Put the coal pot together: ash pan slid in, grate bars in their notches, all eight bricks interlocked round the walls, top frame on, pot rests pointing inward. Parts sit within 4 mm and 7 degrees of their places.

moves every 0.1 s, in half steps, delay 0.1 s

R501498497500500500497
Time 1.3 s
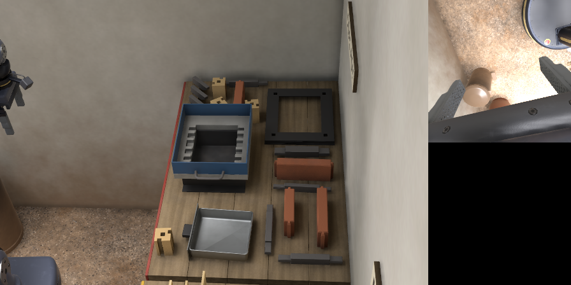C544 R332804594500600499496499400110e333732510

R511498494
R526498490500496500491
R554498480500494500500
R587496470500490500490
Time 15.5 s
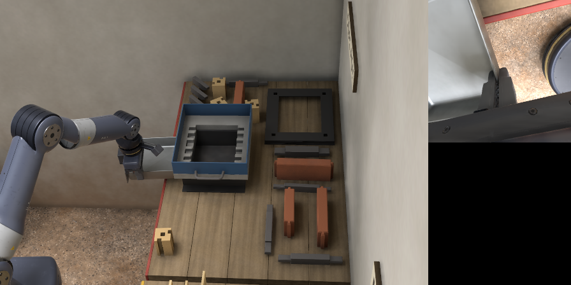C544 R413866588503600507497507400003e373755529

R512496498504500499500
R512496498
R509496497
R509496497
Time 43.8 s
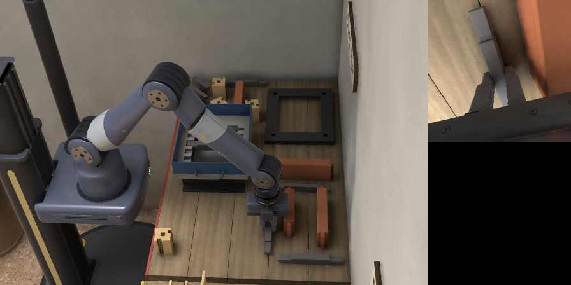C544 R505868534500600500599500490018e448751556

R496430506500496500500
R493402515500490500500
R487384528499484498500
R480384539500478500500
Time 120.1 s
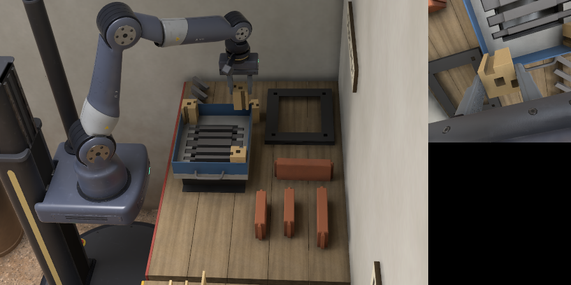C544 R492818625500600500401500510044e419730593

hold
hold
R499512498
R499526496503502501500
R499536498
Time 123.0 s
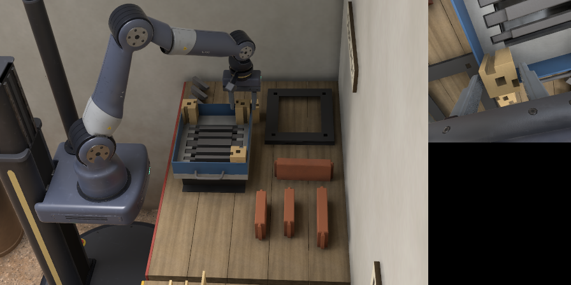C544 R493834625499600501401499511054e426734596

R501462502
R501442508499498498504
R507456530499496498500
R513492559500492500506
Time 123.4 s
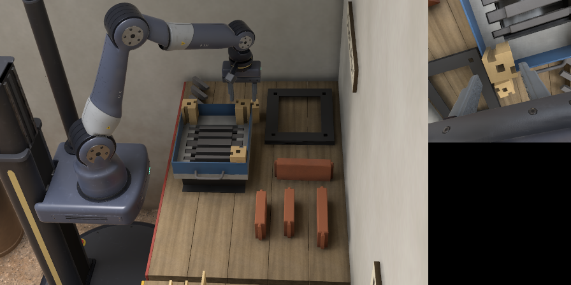C544 R494825627500600500401500510058e423732595

R519534576500490500500
R519566574499490498500
R516582567499492498500
R513582559502492499500
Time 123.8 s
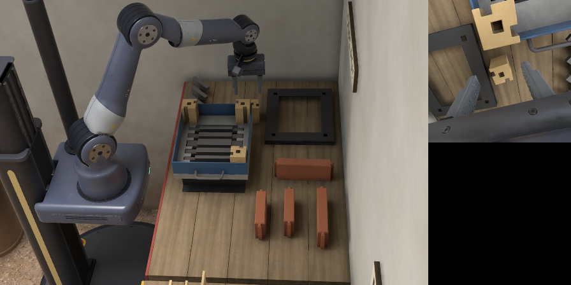C544 R498834643500600499400500503062e430738604

R510566545502494499500
R505544530
R503522514
R500506504
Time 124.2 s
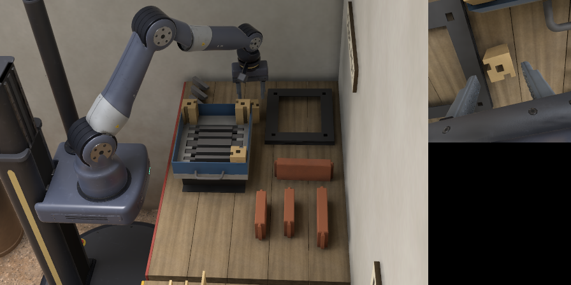C544 R500847652500600500400500500062e437746612

hold
R497498499500498500500
hold
hold
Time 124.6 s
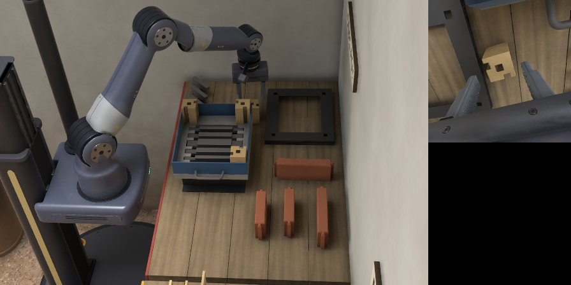C544 R500848652500600500400500499062e438747612

R499506498
R499516498
R499530498
R499538498499498498500
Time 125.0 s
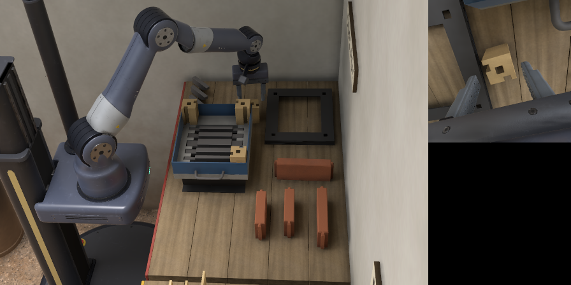C544 R500850652500600500400500499062e438748613

R501536497
R499528498
R499518498
hold
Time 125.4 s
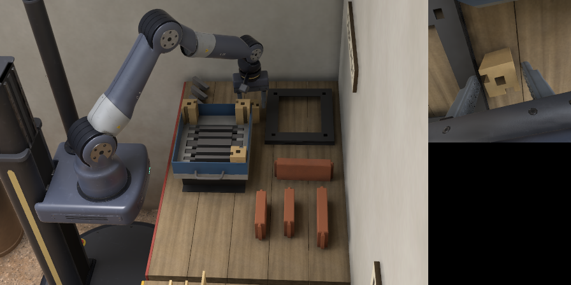C544 R500858652500600499400500498062e441751615

hold
R497498499500500500460
R499498498500500500460
R499498498500500500460
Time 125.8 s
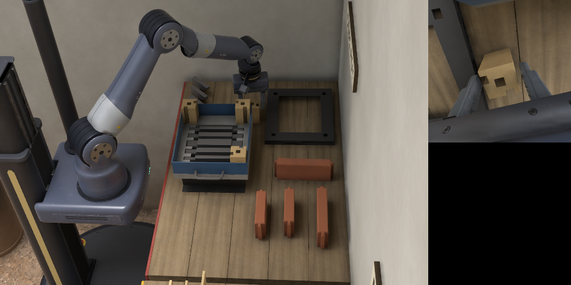C544 R500858652500600499400500498053e441751615

R499498498500500500460
R497498499500500500490
R497498499500500500490
R497498499500500500490
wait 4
R499482498
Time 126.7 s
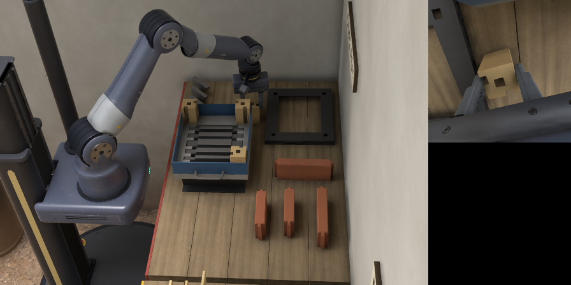C544 R500858652500600499400500498044e441751615

R496464495
R491434486
R484410478502502499500
R478392470
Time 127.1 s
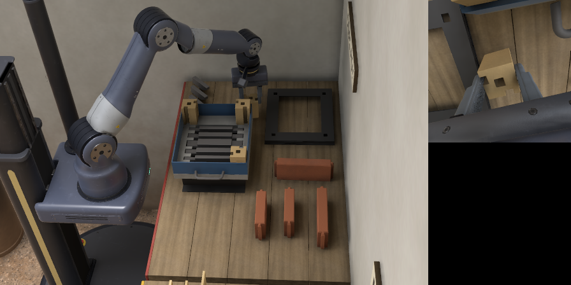C544 R499848650500600499400500498044e438747613

R474386465500502500500
R474384463
R470386460
R466408455500502500500
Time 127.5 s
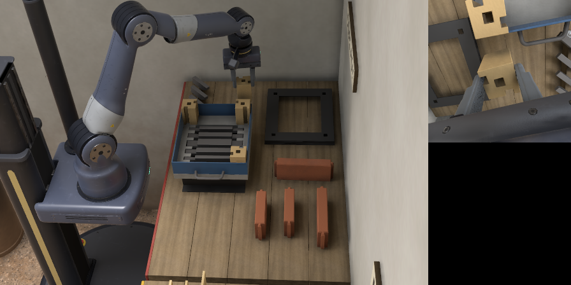C544 R494824643501600500400501500044e426736604

R460434444500504500500
R447464426499504503500
R435488409499504503500
R429502400500504500500
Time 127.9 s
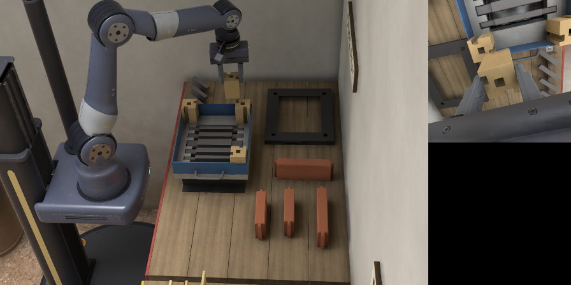C544 R484812629500600500400500502044e414729594

R427506399500506500500
R426508397500506500500
R429510400500504500500
R427512399498504501500
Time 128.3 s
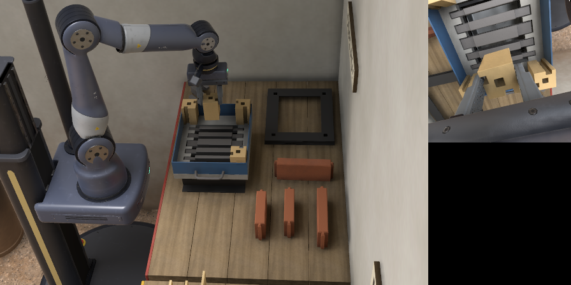C544 R468814608500600500400500506044e396724583

R429512400498504501500
R432510403498506501500
R438508414
R455506436498502501500
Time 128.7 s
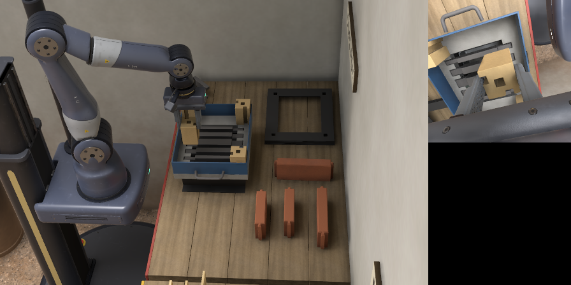C544 R453817587500600500400500510044e378723578

R472504459500502500500
R489500481
R497498492
hold
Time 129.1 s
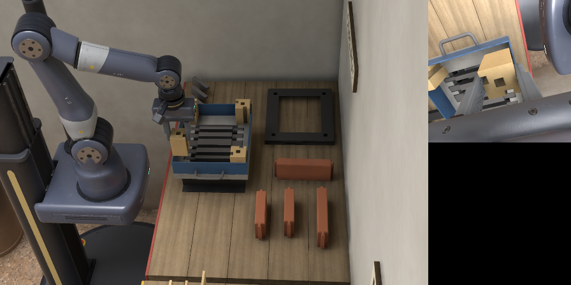C544 R447818579500600500401500511044e370724579

hold
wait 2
R503500501
hold
hold
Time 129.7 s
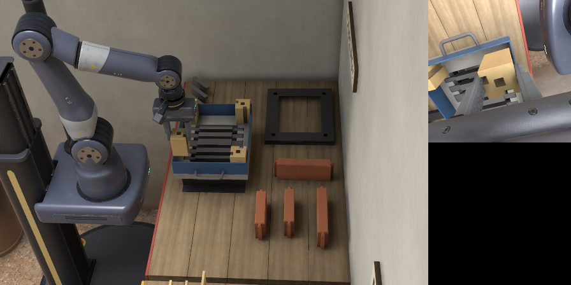C544 R448818579500600500401500511044e370724579

hold
R500510500
R500524500499500503500
R499538498
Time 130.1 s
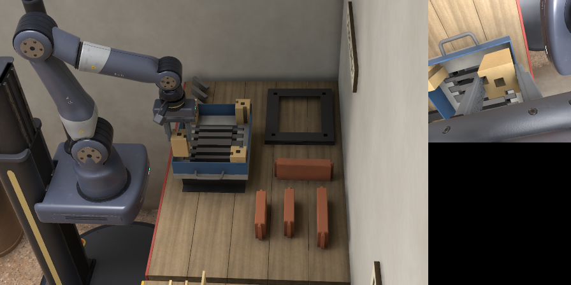C544 R448820580500600500401500511044e371724579

R499544496500500500500
R496540495
R493534494
R493528494
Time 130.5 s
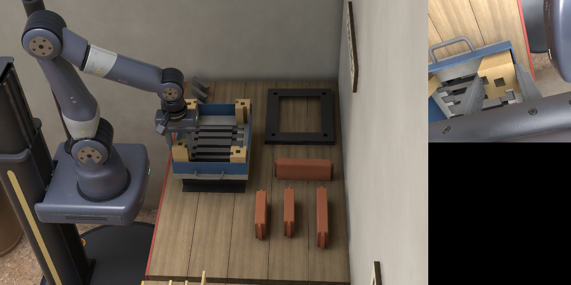C544 R447829579500600499401500511044e376724579

R495526498
R497520499
R499512498
R499504498
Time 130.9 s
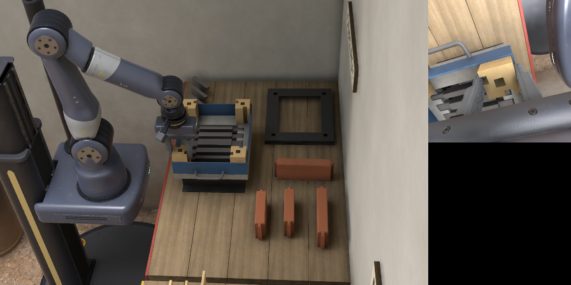C544 R447834578500600499401500511044e379723579

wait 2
R499498498
R499496498
R497494499
R497496499
R496500500
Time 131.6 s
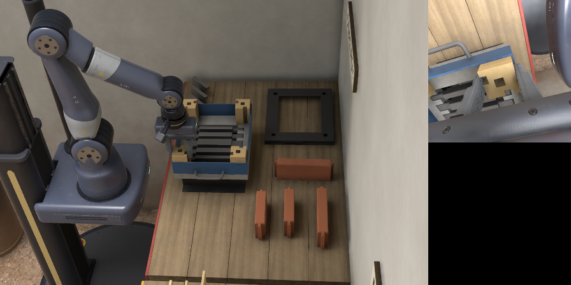C544 R447834578500600500401500511044e379723579

R496504500
hold
hold
hold
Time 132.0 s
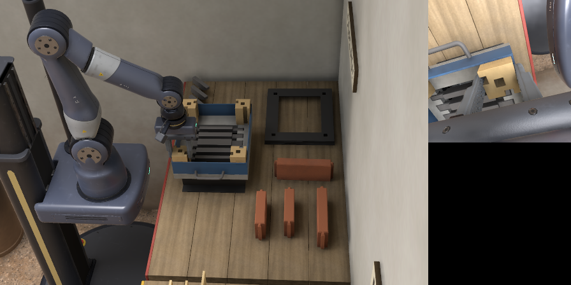C544 R447834578500600500401500511044e380723579

R499498498500500500500
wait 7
R499500498500500500510
hold
hold
hold
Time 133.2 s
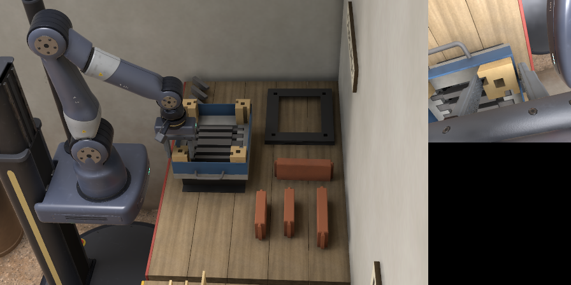C544 R446834578500600500401500511054e380723579

R500496500
R498484501501500502500
R497470499
R505450496
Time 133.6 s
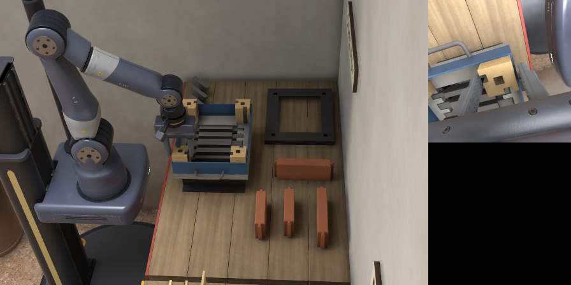C544 R446832578500600500401500511054e379723579

R519442489500500500495
R550466473
R576500457500500500495
R594522448
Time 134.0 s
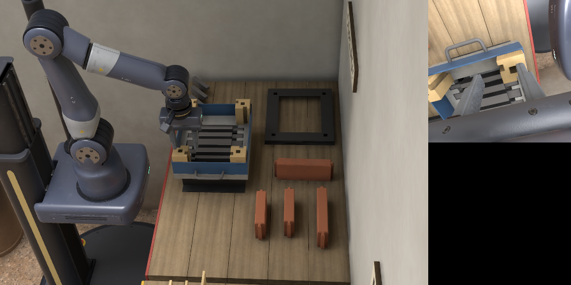C544 R454824574500600500401500511046e378723579

R598532447
R599540444
R599546444
R597548445
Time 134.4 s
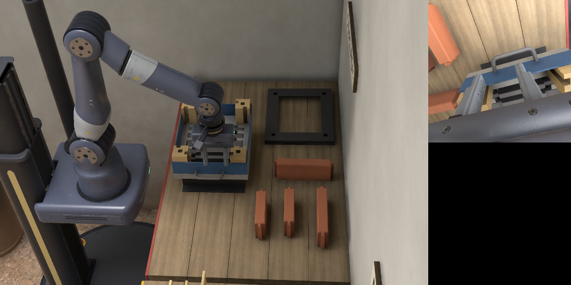C544 R475831562499600500401499511046e402725576

R596548448
R592550449
R580546456
R557534468
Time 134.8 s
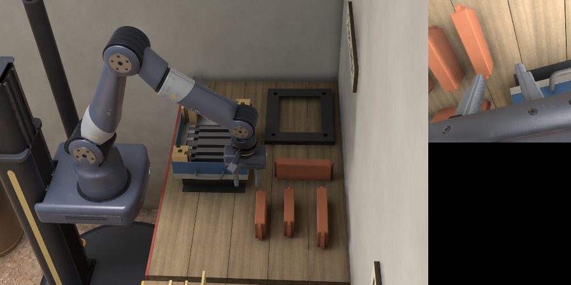C544 R495842551499600500401499511046e426733569

R534520481
R516508492
R504502499
hold
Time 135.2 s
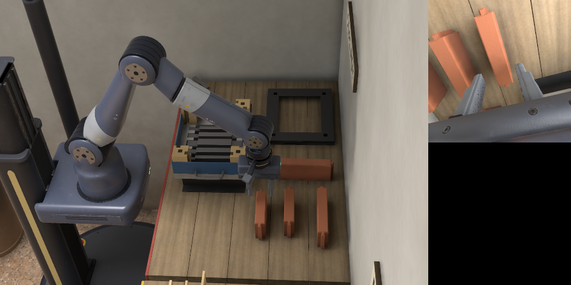C544 R502846548500600500401500511046e435738566

hold
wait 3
R496498500
hold
hold
